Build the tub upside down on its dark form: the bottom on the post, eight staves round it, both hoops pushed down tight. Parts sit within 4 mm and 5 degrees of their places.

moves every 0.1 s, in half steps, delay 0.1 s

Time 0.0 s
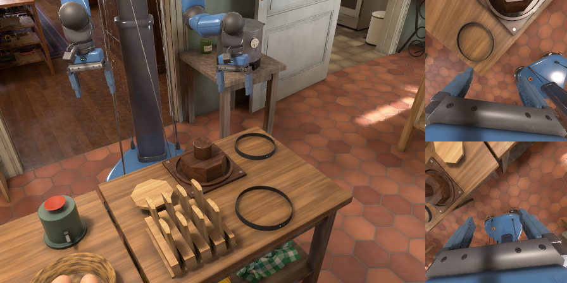C535 R410626495509599492401509493094e380596570 L519644530505599485411511544094e483601610

hold
B501498503
B503493509
B506485519
B509478529
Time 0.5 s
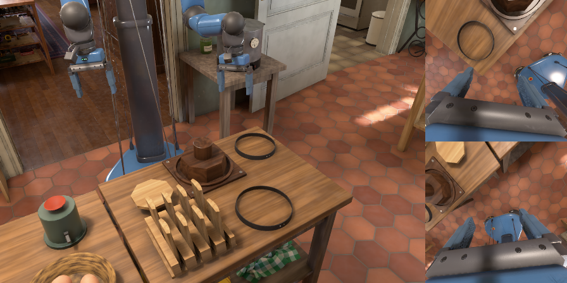C535 R411626494509599492401509491094e380596569 L520645531505599485410511543094e482601610

B512471538
B515465545
B517460553
B520455560
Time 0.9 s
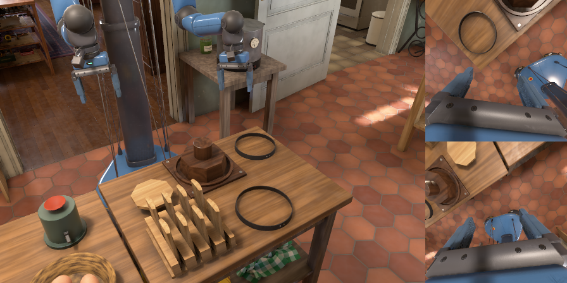C535 R417626485511599493403509479094e377596558 L521644536507599486406511531094e474601610

B522451566
B524448571
B526445575
B527442578
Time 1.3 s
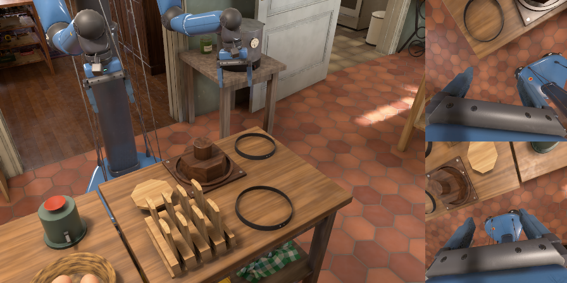C535 R431626473512599495409509459094e376596537 L521644544510599487401511511094e461601607

B528441579
B528441580
B528442579
B527443578
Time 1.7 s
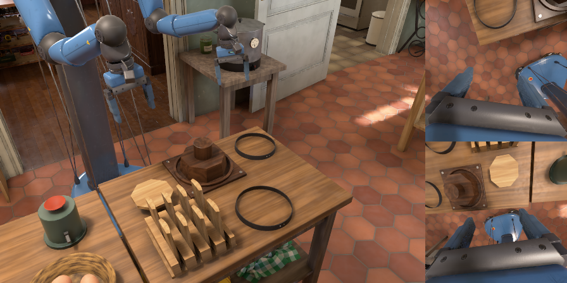C535 R448626462513599498422509438094e380596511 L519644553513599490401511487094e446601600

B526445575
B524448571
B522451566
B520455560
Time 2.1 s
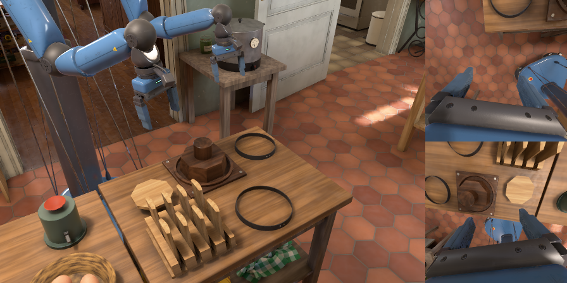C535 R468627457513599501438509422094e390596489 L516644561514599493407511465094e434601590

B517461553
B514466545
B511472537
B509479528
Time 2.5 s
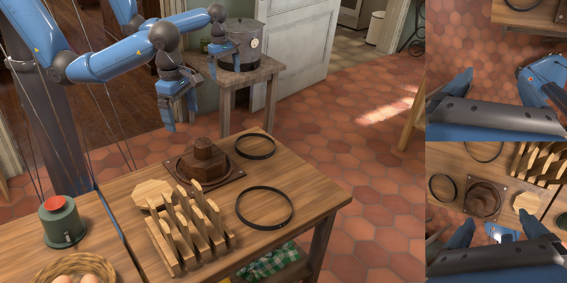C535 R481627455512599503450509414094e400596475 L513644566515599496413511451094e427601582

R499498504 B506486519
B503493509
hold
hold
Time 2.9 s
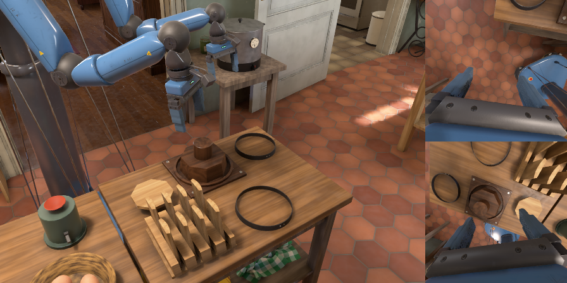C535 R485627455512599504455509411094e405596470 L512645568515599496416511447094e424601578

hold
hold
hold
R499504498500500500460 L501498498500502500500
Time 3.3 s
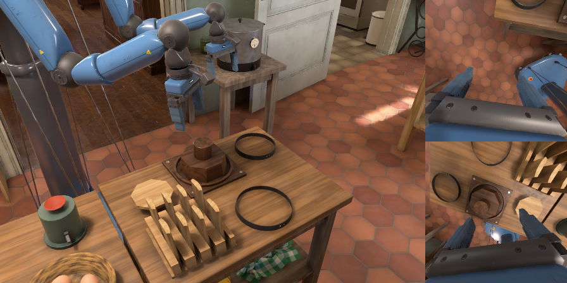C535 R485626456512599504454509411094e405596470 L512645568515599496416511447094e424601578

R492518500493502504460 L502498499502512499500
R480538505485502509460 L504494501505524495500
R465564507474502514500 L504490501506542491500
R451584506464502518500 L506488500509558488500
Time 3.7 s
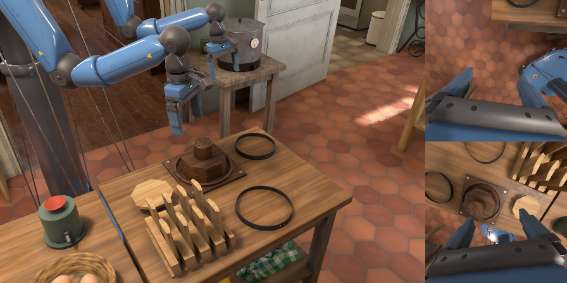C535 R482633456507600496453500412094e403597471 L512644568517598497410514459094e424601578

R440588501456498520500 L509488498514564487500
R435586496452494519500 L509486498516566488500
R433580489448486516460 L509486496516566488500
R429572486443480514460 L509486496516564486500
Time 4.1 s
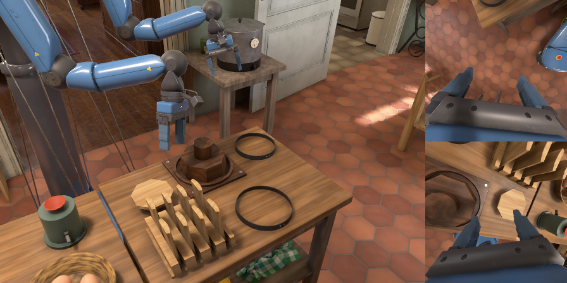C535 R469652456494593463458464417064e394600477 L514641568525597496404525508094e422602578

R432560484442472510471 L507484498518564486500
R440550484442466508500 L506484500520564487500
R448540485445462506500 L507486498520564487500
R457530489449456505500 L509486498522564487500
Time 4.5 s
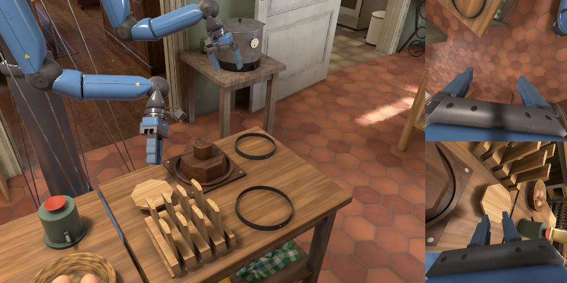C535 R455665453500567426480427434028e381603480 L516638567533594495422530555094e420602578

R464526495453452504500 L509484498524564486500
R471522501456450503500 L507484498524562486500
R475522508460448502500 L507486498526562486500
R478520513464448503500 L507486498526562486500
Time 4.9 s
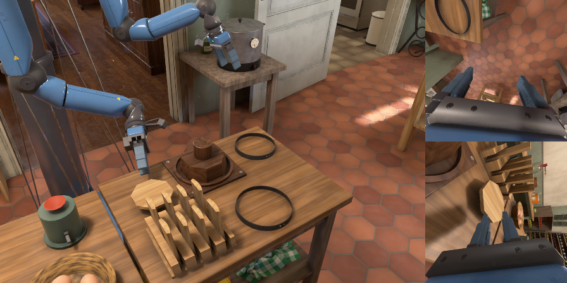C535 R448670453529538412502408461028e370604479 L518634567540591494461523589094e418603579

R484514512474460504500 L507484498528560487500
R491510510485474502500 L506484500531560485500
R498504506494488500500 L507484498531558485500
R500502500 L507486498531558485500
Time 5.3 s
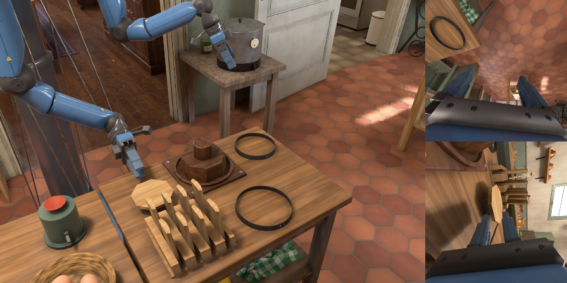C535 R445674455551524418512403479028e364604476 L519631566548588494507503600094e416603579

L507484498533558486500
L506484500535558486500
L504482499535558484500
L504482499537556485500
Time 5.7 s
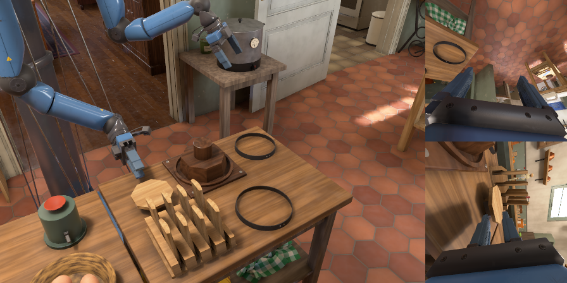C535 R445674455552524418512403479028e364604476 L521628566554584493548476585094e414603579

L504484499539554485500
L505484497539554485500
L505484497539554483500
L504484499539554483500
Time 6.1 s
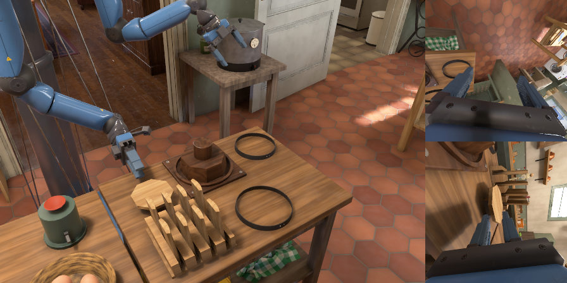C535 R445674455551524418512403479028e364604476 L522624565561579492572449548094e411604579

L502482499541552484500
L502482499543550484500
L502484499541546486500
L502486499538542487500
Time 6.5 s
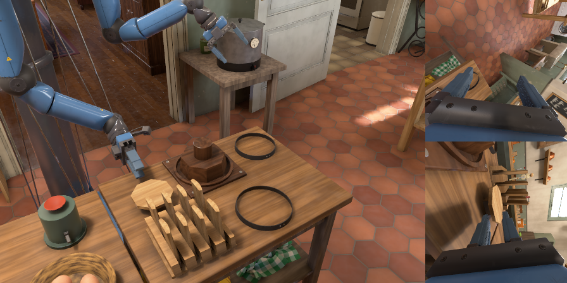C535 R445674455551524418512403479028e364604476 L522620565567574491574433500094e409604580

L502490501527530491500
L500494500514516493500
L500496500505506497500
hold
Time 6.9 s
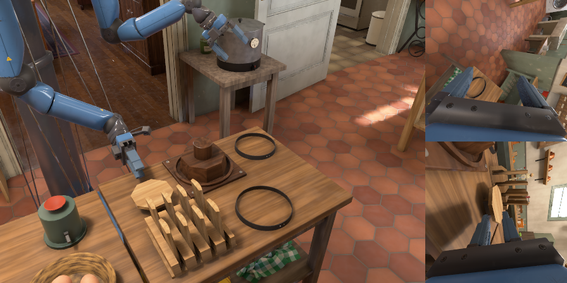C535 R445674455551524418512403479028e364604476 L523619565570571491567430474094e407604580

L500500500500500500500
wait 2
R504506491
R511514480
R518518472499498502500
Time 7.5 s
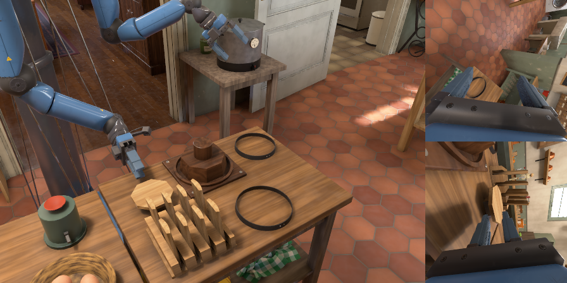C535 R445674454551524418512403479028e364604476 L523619565570571491567430474094e407604580

R521518468
R519514468
R517510473
R510504484
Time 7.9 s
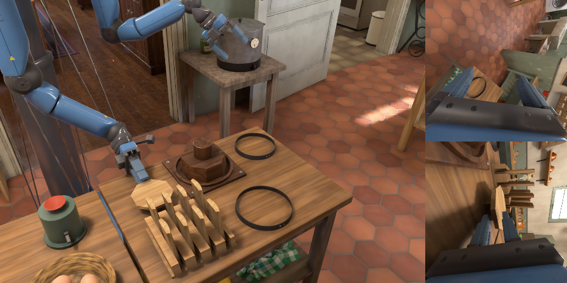C535 R449678447552524418513403480028e368604478 L523619565570571491567430474094e407604580

R503500495500500500472
hold
hold
R500500500
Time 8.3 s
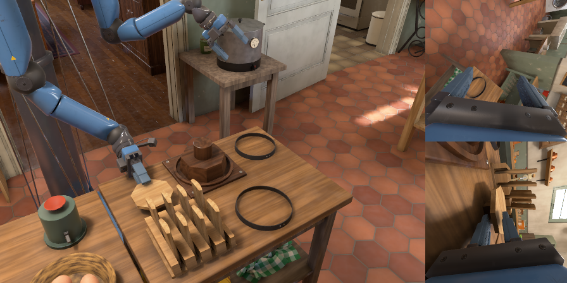C535 R451679445552524418513403480024e369604478 L523619565570571491567430474094e407604580

hold
hold
R500504500500500500500
R500496500495500497500
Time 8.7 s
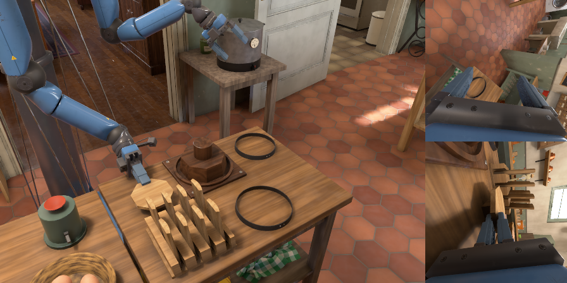C535 R451678445552523418512403481012e370604478 L523618565570571491567430474094e407604580

R502482501487498493500
R507462506481492487500
R514442516475486483500
R530430535483472487500
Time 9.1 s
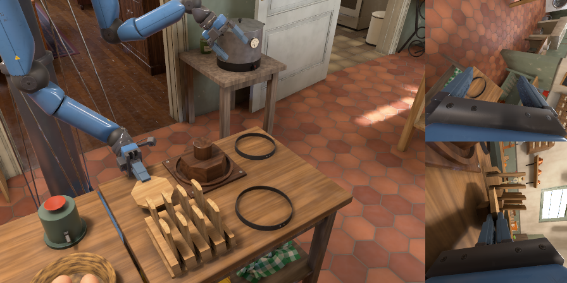C535 R451673446555511417506401491009e372604479 L523619565570571491567430474094e407604580

R545426549492458492500
R555436560497452497500
R565452568498450499500
R572472572500452500500
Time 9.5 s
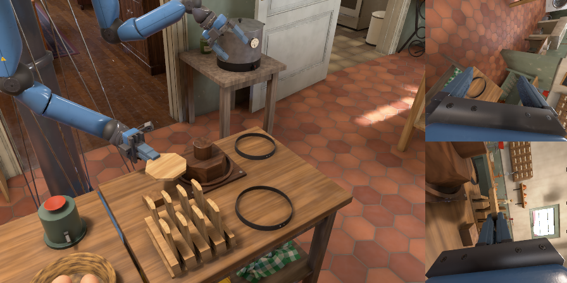C535 R461659455576501435501400500009e360604475 L523618565570571491567430474094e407604580

R573490570500458500500
R569498568500462500500
R563500562500464500500
R544500545500474500500
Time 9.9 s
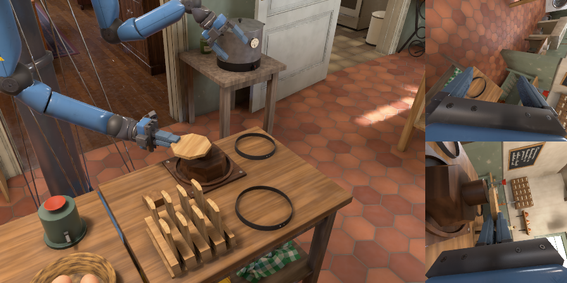C535 R476655471593500462501400500009e362604476 L523619565570571491567430474094e407604580

R525502525500484500500
R512500511
hold
hold
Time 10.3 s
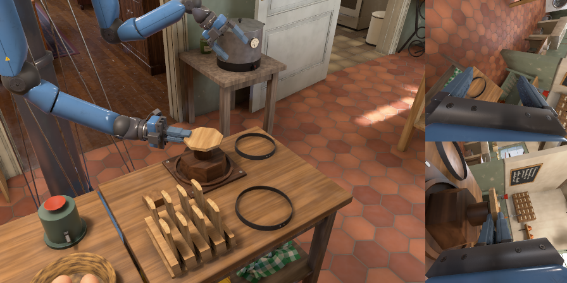C535 R483655477597500475500400501009e366604477 L523619565570571491567430474094e407604580

hold
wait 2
R499498502
hold
hold
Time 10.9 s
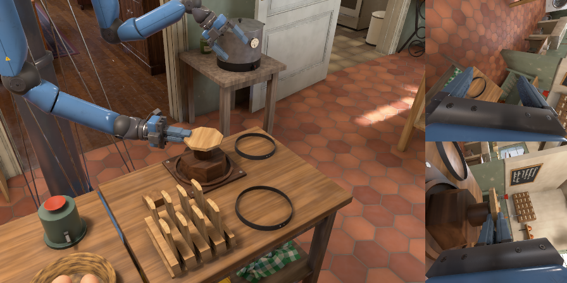C535 R483655477597500475500400501009e366604477 L523619565570571491567430474094e407604580

R500498500
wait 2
R496502499
R494506498502498501500
R494510498
R496510499
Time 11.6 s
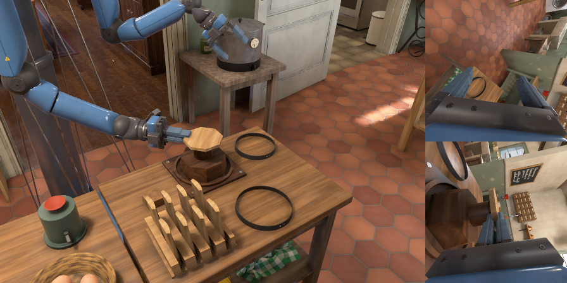C535 R482656477597501476501400500009e366604477 L523619565570571491567430474094e407604580

hold
R500502500500500500517
hold
R500500500
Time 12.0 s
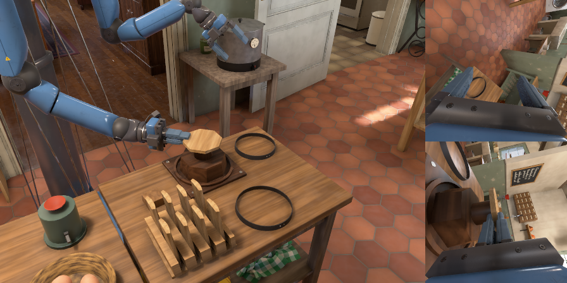C535 R482657477597501476501400500009e366604477 L523619565570571491567430474094e407604580

hold
hold
hold
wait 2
R484500504
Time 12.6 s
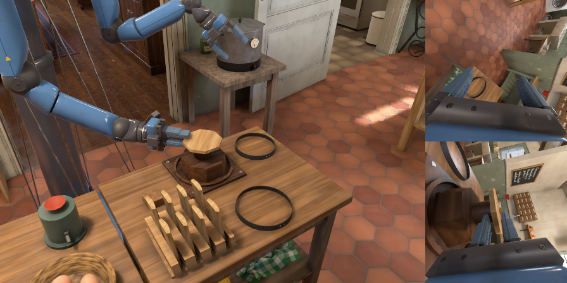C535 R482657477597501476501400500026e366604478 L523619565570571491567430474094e407604580

R469494507
R461474508
R465450507502500499500
R482434491509506498500
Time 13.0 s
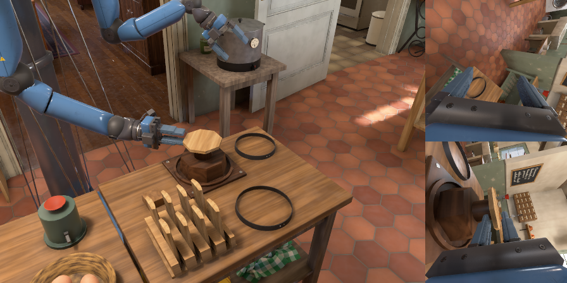C535 R477655478597501476501400500026e360604476 L523619565570571491567430474094e407604580

R504426470516514496500
R521444441529526493500
R529468419544536491500
R530482409550540490500
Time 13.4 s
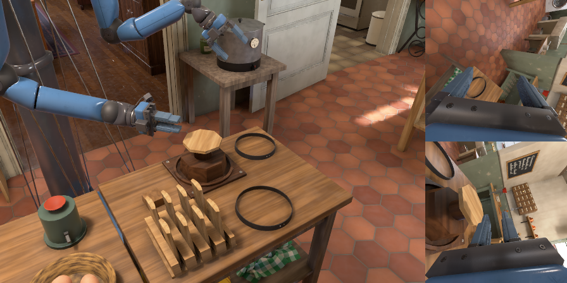C535 R476641472594502466497401486026e353603474 L523618565570571491567430474094e407604580

R526490406552542489500
R520498408553544487500
R514500413553544485500
R511504416553542485500
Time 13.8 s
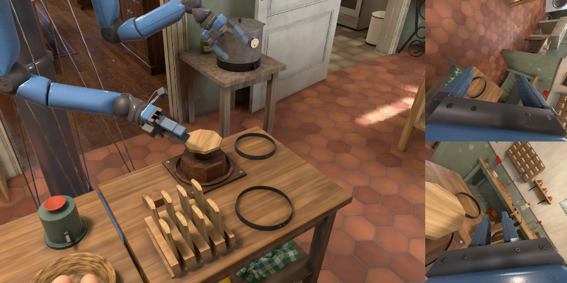C535 R482639452580513442479414453026e360604477 L523619565570571491567430474094e407604580

R510510422553540485500
R508512428553540485500
R509512434554540483500
R509514440554538481500
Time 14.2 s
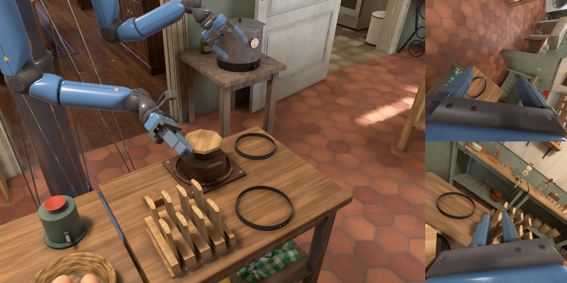C535 R484641434563531428453442434026e369604478 L523619565570571491567430474094e407604580

R510514445554536481500
R513510452555536479500
R517508459555534479500
R519506466553530479500
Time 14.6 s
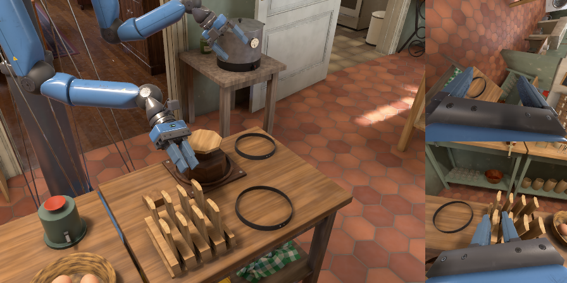C535 R486644422549552430427480434026e379604476 L523619565570571491567430474094e407604580

R520502470549526480500
R513500481535518486500
R506498491518510492500
R503498497
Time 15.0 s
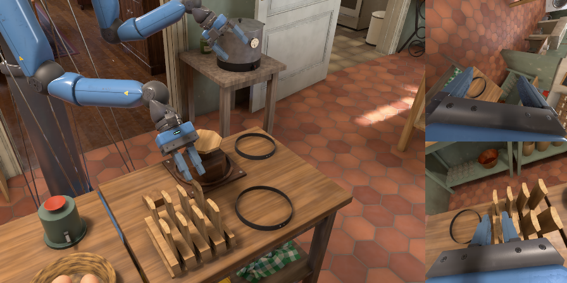C535 R490644416545568442415512448026e387602472 L523619565570571491567430474094e407604580

hold
R499500502500500500500
hold
R500502500
